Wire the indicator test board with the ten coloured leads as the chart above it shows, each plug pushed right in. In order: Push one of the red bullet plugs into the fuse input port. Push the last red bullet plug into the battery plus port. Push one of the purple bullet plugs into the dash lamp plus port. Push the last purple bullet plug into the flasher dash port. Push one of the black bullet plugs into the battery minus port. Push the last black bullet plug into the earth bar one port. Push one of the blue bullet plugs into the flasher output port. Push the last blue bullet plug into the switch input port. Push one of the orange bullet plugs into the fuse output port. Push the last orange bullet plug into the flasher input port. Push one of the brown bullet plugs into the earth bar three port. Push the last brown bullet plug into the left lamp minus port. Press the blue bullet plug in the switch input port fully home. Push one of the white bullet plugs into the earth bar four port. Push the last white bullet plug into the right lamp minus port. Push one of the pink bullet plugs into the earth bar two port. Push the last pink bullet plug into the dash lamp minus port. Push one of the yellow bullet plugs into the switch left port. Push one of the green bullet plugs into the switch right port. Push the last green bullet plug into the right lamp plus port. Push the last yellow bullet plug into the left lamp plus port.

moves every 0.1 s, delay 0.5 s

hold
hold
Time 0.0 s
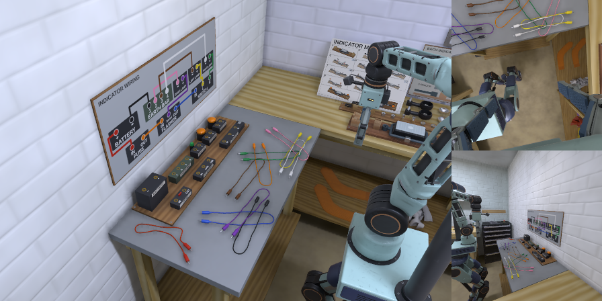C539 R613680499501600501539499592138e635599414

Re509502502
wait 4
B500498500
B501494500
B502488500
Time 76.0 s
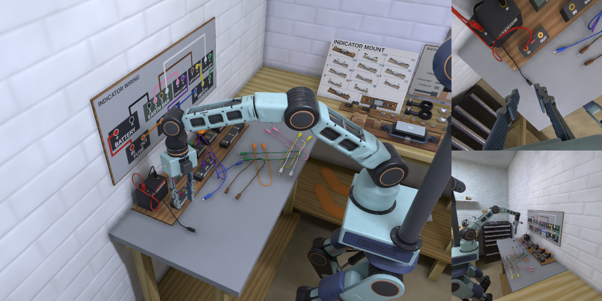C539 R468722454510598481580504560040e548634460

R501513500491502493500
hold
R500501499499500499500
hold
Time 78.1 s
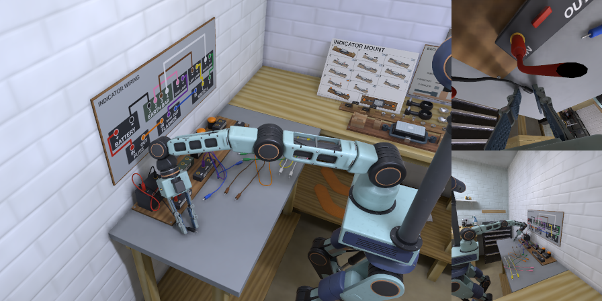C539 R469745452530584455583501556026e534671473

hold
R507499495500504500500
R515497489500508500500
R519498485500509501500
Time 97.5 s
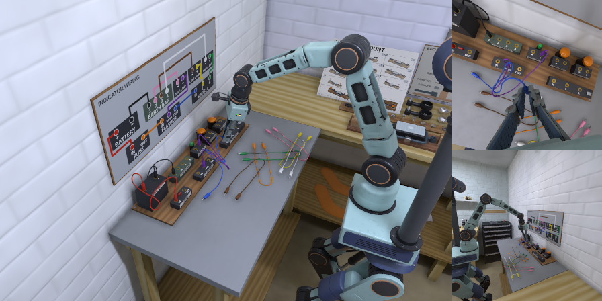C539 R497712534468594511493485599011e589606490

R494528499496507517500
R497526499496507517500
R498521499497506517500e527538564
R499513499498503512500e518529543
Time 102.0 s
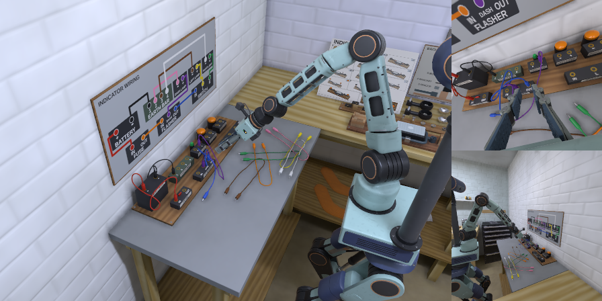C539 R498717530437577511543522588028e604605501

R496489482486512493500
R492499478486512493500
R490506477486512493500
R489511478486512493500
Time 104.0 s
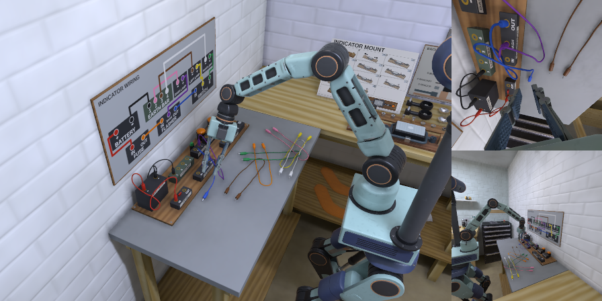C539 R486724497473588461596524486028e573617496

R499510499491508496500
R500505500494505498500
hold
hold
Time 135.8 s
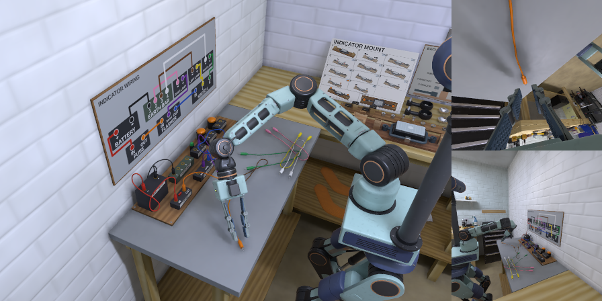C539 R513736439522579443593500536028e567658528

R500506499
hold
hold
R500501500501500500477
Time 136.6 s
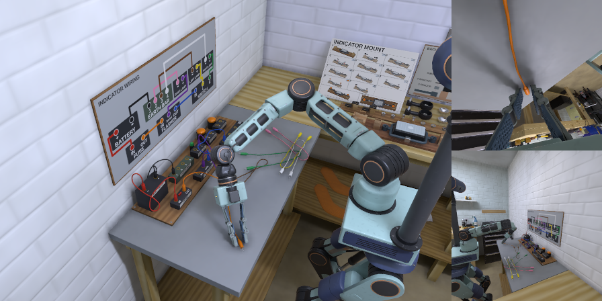C539 R513744439521579442594499533023e566662529

hold
hold
hold
R500495501
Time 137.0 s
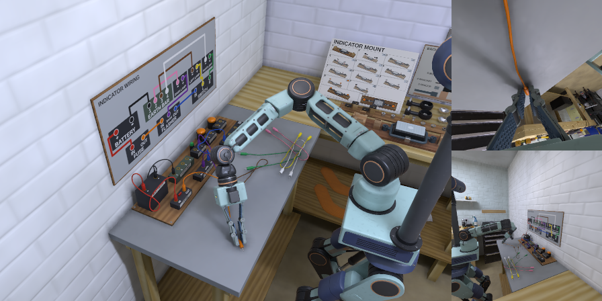C539 R513744439521579443594499533011e566662529

R499487502
R497475504505500503500
R496465507511499506500
R495460510515497507500
R492459515516497508500
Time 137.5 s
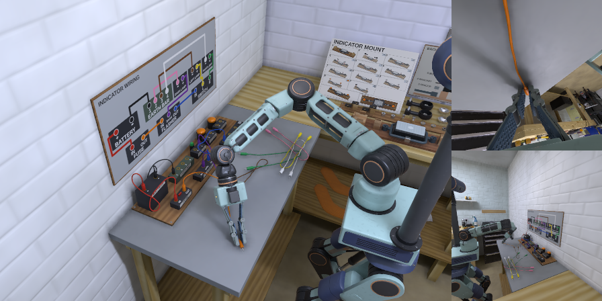C539 R513743439521579443594499533011e566661529

R488463522517497508500
R486470528517497508500
R482480533517497508500e509470481
R480487538518498509500
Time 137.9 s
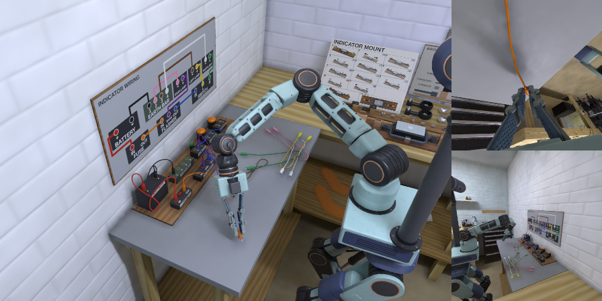C539 R512730442516588455594501535011e569647525

R480492539518498509500
R480495540517497509500
R480497540517497509500
R480497540518498509500
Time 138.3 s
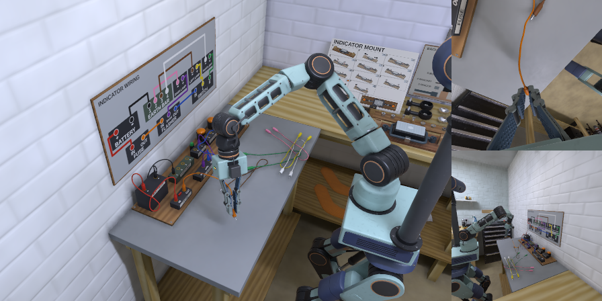C539 R504717456504598482592504540011e574631516

R480496539518498509500
R480497539517497509500
R481498540517497508500
R481498541517498509500
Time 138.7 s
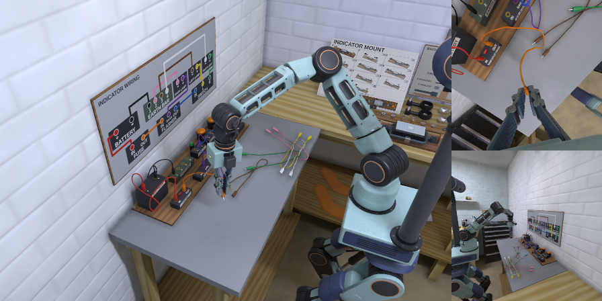C539 R496715471492600504590505544011e576624511

R480500540518498509500
R480504540518497509500
R482515536517497509500
R485527533517497509500
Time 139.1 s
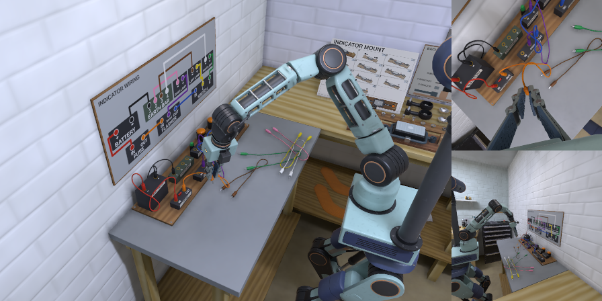C539 R486713490477592531587505549011e577620506

R491534521518498508500e476518496
R496533510516498508500e473521495
R498525503510498506500
R499516501
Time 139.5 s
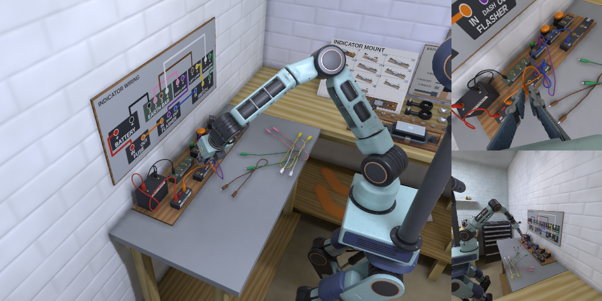C539 R479715505466580550585504553011e574620503

R501507501
R501503500
hold
hold
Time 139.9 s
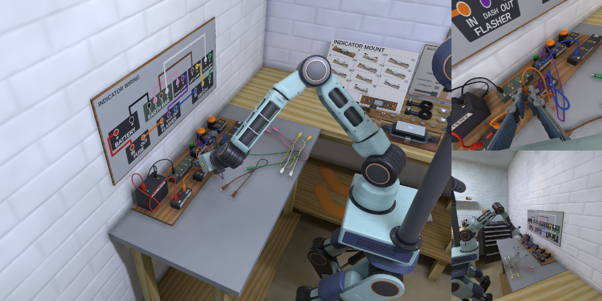C539 R475728511455563564583502556011e564627501

hold
R500502499502500500500
R500504498503501501500
R500506498
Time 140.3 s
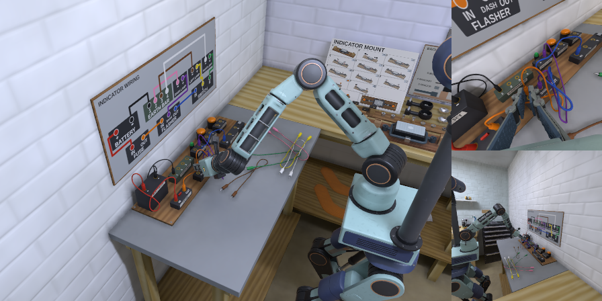C539 R476730511455563564583502556011e564628501

R500506500501500500500
R500506501
R500507500
R501513499499500499500
R501520498497500498500
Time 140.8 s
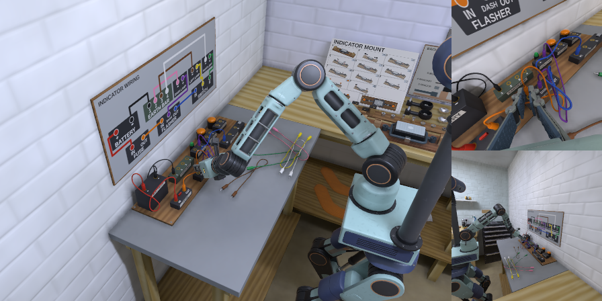C539 R476731510455561566583501556011e562630500

R501519498497500498500
R501519497496500498500
R501520497
R501518497
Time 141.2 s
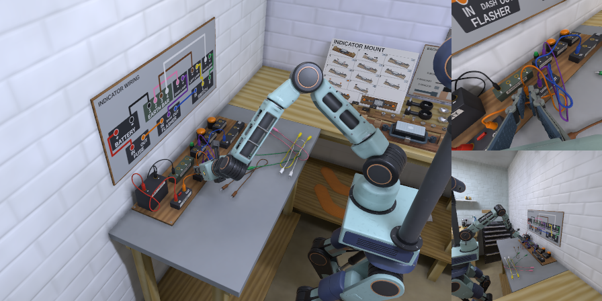C539 R476734510455560566583501556011e560632500

R500510499497499497500
R500501501499499498500e504498504
R500499501499499499500
hold
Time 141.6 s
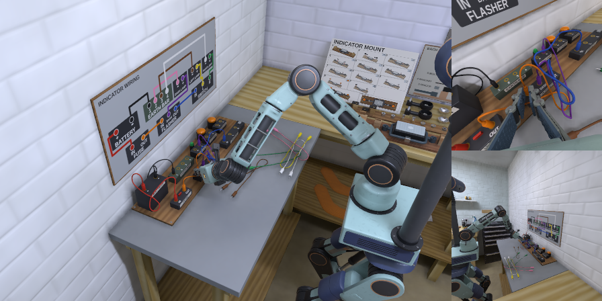C539 R476735510455560566583501555011e559633500

R500499501500500500500
hold
R500499500501500500510
R500500500501500500509
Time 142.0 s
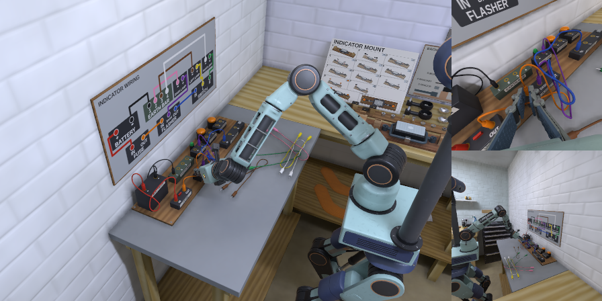C539 R476735510455560566583501556011e560632501

R500500500500500500500
R501499498
R502497496
R504494492
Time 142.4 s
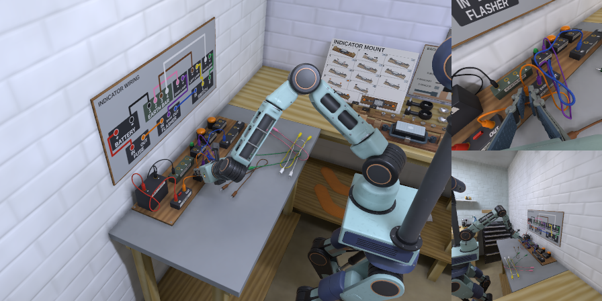C539 R476735510455561566583501556014e560632501

R506490490499501500500
R508486488493504501500
R507484489486507502508
R506481490483509502500
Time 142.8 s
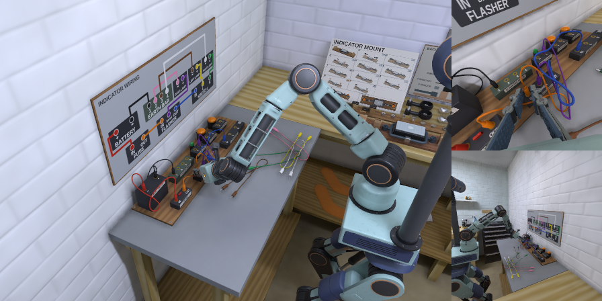C539 R476734510455561566583501556020e560632501

R505480491483509501500
R504480491483509501500e521489510
R503479493483509502500
R502479495483509502500
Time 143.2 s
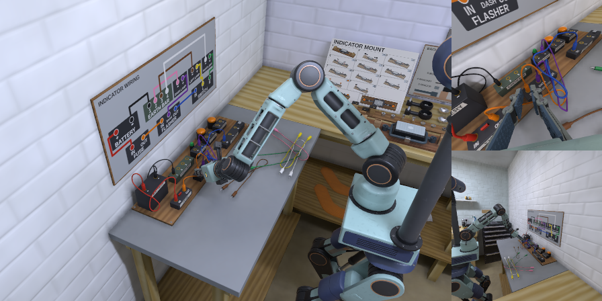C539 R479730505457565563585505553020e565626500

R502478496483509501500
R502478497483509501500
R503479497483509502500
R507482497484509502500
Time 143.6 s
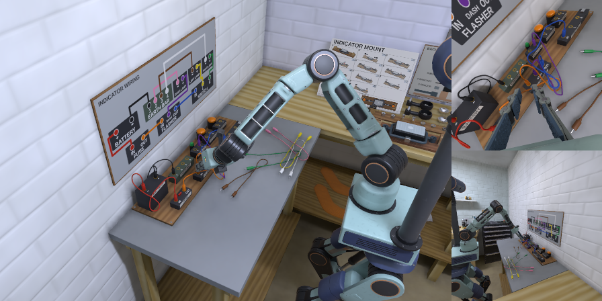C539 R481721502463579550591519537028e574620504

R511485498484509502500
R513495500483508502500
R515506501483509501500
R515514503483509501500
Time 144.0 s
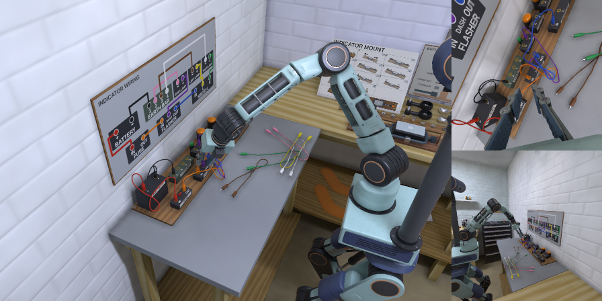C539 R483710500468589531594529516028e582618508

R513516503483509501500
R512516504483509502500
R511517504483509502500
R512518503483509501500
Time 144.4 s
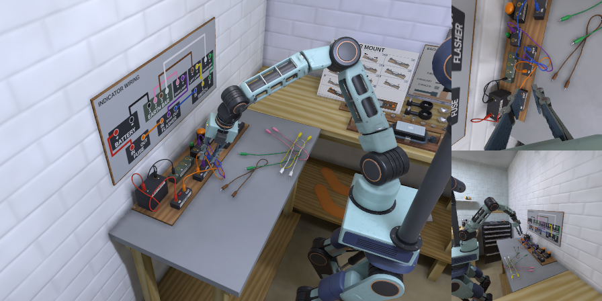C539 R488708499468594512595532496028e591618515

R511518504483508501500
R510519504483509502500
R509519504483509502500
R509520503483509501500
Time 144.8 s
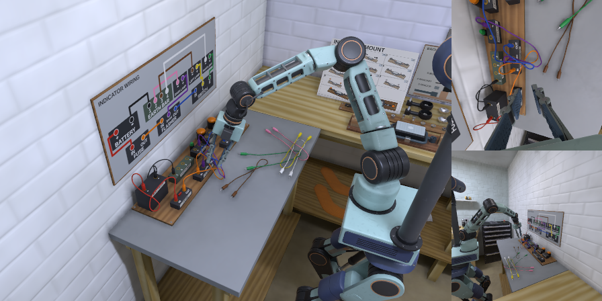C539 R494715501467594493592531475028e599624525

R509520503483508501500
R508520503483509502500
R507521503483509502500
R505519503484509501500
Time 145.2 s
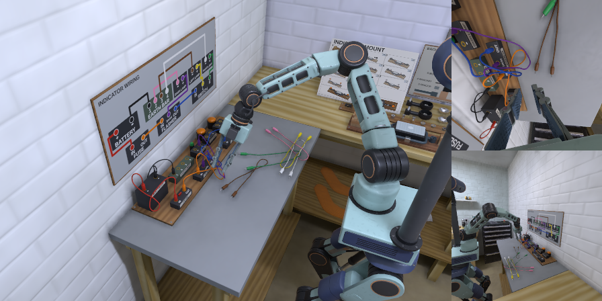C539 R498722502462589474587524456028e607634536

R504515503484508501500
R503511502487507501500
R502507501491505501500
R501503500
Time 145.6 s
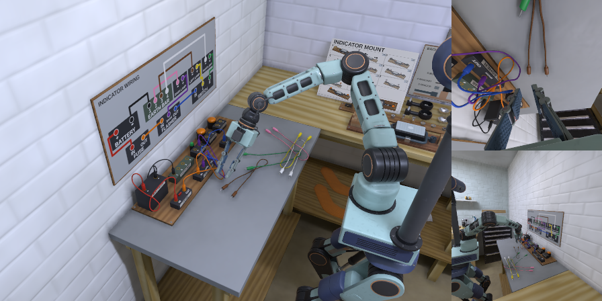C539 R501730504457580459580514442028e615650546

R500501501499501500500
hold
R500500500
R500501500500500500490
